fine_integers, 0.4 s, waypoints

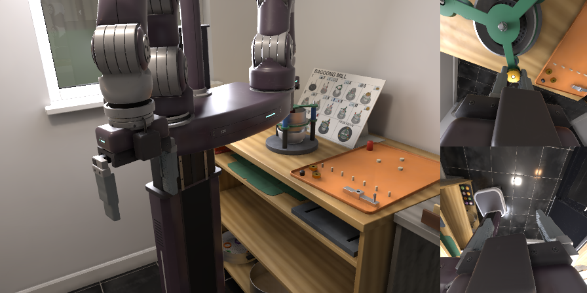R 272 -389 300, 0 0 -100, 0 -100 0, 94. L -107 478 192, 0 2 -100, 100 -4 0, 27. Base. Camera 727 -633 572, -69 63 -36, 69 73 -5
27249,-38860,30026,31413,0,-10,9400,-10681,47834,19231,-22631,-21650,-247,2715,0,0,0

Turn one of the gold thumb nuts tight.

27217,-38906,30014,31426,0,-16,9400,-10719,47636,19244,-29397,-10653,48,18,-4,-2,0
